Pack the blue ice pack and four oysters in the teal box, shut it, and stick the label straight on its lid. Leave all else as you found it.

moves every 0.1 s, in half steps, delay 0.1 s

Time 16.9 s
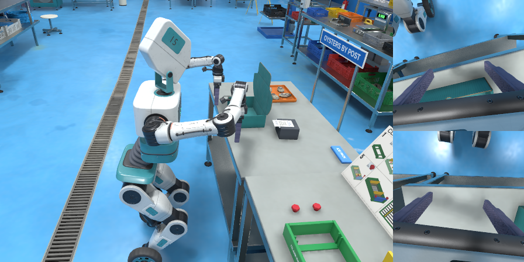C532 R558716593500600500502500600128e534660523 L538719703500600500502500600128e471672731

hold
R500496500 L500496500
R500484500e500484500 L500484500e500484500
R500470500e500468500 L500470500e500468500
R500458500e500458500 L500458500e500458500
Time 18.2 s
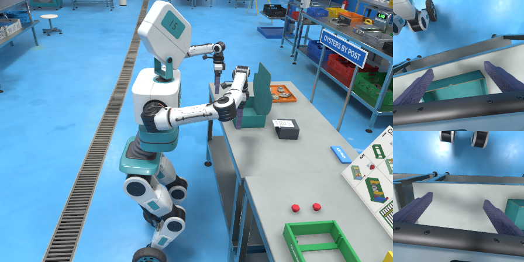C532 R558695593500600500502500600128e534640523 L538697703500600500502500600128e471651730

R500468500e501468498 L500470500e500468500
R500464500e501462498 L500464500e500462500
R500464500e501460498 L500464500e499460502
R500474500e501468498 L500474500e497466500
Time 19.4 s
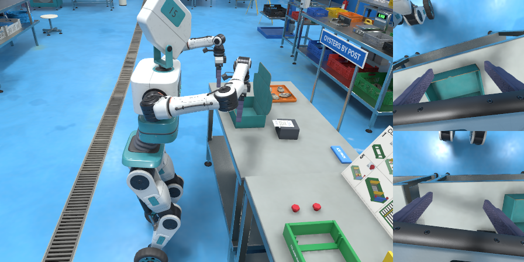C532 R558685591499600501510499600128e534630521 L541688704507600505502495600128e471641731

R508474424508564507500 L602472536534504442500
R507468416508572507500 L612460542538508435500
R508468414508574507500 L612448542538512432500
R508466414509574505500 L602438538538518432500
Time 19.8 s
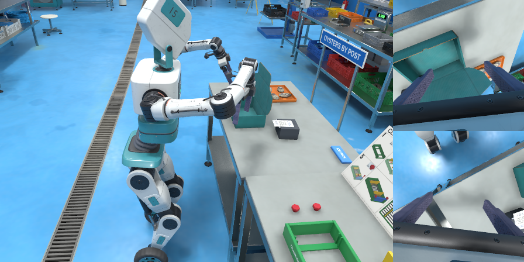C532 R560679574497600508556495583128e529629505 L563681712549583528499469595128e469644731

R511466414510574504500e452490421 L589432535538522432500
R512466413511574502500 L569426531541526435500
R514466414513572501500 L549424526546530442500
R517466414518572497500 L530430518552532450500
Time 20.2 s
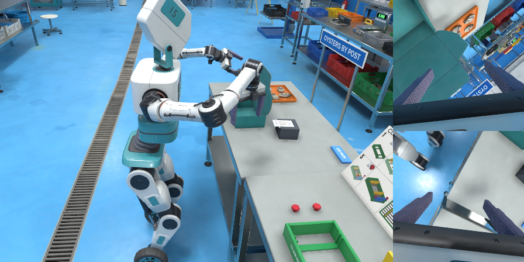C532 R563671552504598519594490533128e516628484 L582664720588534533493440580128e458658731

R518466412521572494500 L518436507558534455500
R520468414523570491500 L509446492561536463500
R521468415528566490500 L507458480562536469500
R524468415533564486500 L506470466562538474500
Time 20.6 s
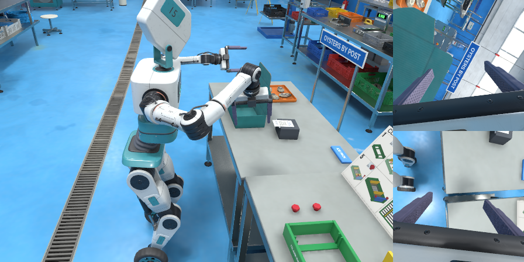C532 R567663533523592530596483478128e499632469 L585652719599496514490413548128e447668728

R524470415534564485500 L503480454564542479500
R525470416539560483500 L498486451564544481500
R528468416543558481500 L494492449563544486500
R528468416542554479500 L492496451565542490500
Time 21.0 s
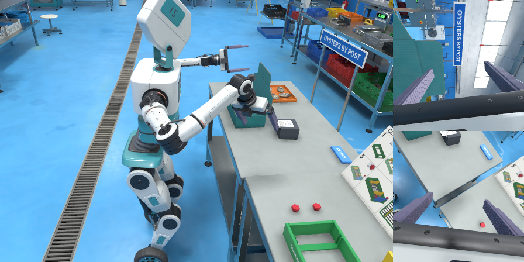C532 R572657517547580538576485437128e485638461 L585649710597485482486402511128e445670727

R526470422542548479500 L488496455566540491500
R521476439534536482500 L489500458568538495500
R514484459525524487500 L493504459571534501500
R507492480512512492500 L497508455571530506500
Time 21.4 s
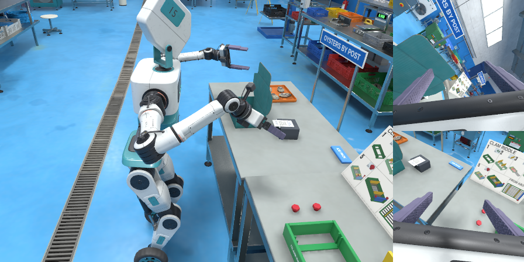C532 R577651502570560539550498414128e467645456 L583649701586498450478409466128e449663729

L498510451572524512500
R501500498 L497514455571514516500
R500500500499500502500 L497516463569504518500
R500500500 L498512475568492517500
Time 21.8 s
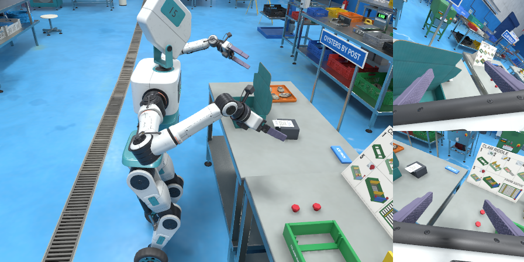C532 R577651500572557539547500412128e464646456 L582651690576541449479441422128e461650732

L499506489567480511500
L500498497564472503500
L500492500561468497500
L498492499548472494500
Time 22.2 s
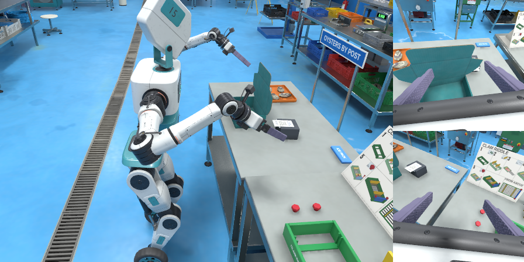C532 R577651500572558539547500412128e464646456 L582652688579560489498485401128e471644731

L497494497533480492500
L497498497517490496500
L498500499
L500500500500500500500
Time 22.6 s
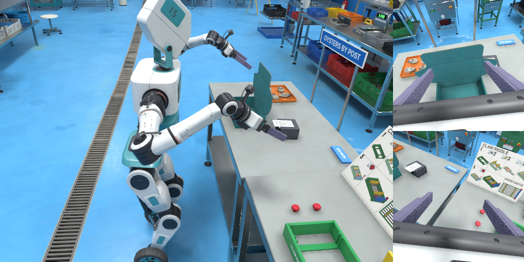C532 R577651500572558539547500412128e464646456 L581651687582557506508500400128e475641730

hold
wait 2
B501500495
B503500487
B506500477
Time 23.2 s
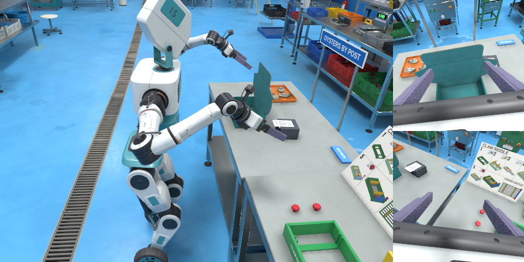C532 R577651500572558538547500412128e464646456 L582651687582557506507500400128e476641730

B508500468
R500500497 B511500460
L501500498 B513499452
B514499444
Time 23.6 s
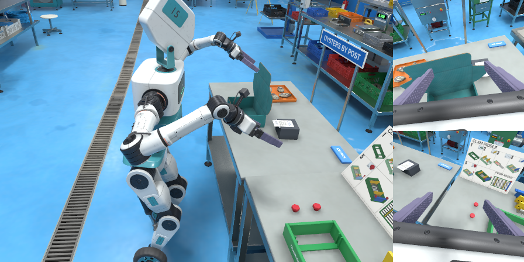C532 R570651485576557530537500407128e450646455 L595651671582557497496500400128e498641725

L502500497 B515499438
R498500499 Le496490500 B517499433
B519499428
B519499424
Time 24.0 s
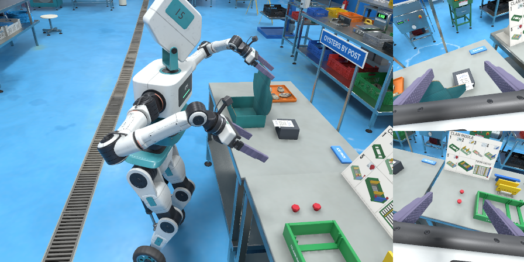C532 R553651463581557515518500402128e429646456 L615651640580557481477500403128e531640711

L501502498 B520498421
R498500499 B520498420
B520499420
B520499421
